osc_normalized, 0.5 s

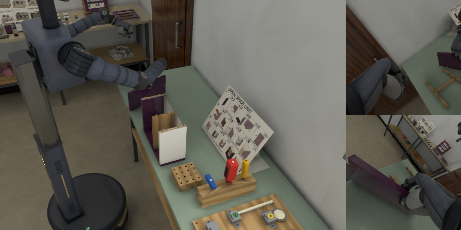R 564 39 976, 0 0 -100, -14 99 0, 10, tips 15 33 124, 24 59 125, 6 59 126, -10 40 65, -22 39 59. L 621 360 1166, 13 -26 -96, -87 43 -24, 0, tips 21 -44 80, 17 -48 124, 6 -43 74, -10 -40 66, -23 -39 60. Base. Camera -306 -1398 2086, 46 63 -63, 81 -59 1

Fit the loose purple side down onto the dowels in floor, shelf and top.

[0.002, -0.001, 0.121, 0.000, 0.000, 0.000, 1.00, 0.019, 0.068, -0.077, -0.013, -0.048, -0.038, -0.001, -0.059, -0.046, 0.001, 0.000, -0.024, 0.003, 0.002, -0.015, 0.000, 0.000, 0.000, 0.000, 0.000, 0.000, 1.00, 0.000, 0.000, 0.000, 0.000, 0.000, 0.000, 0.000, 0.000, 0.000, 0.000, 0.000, 0.000, 0.000, 0.000, 0.000, 0.000, 0.000, 0.000]
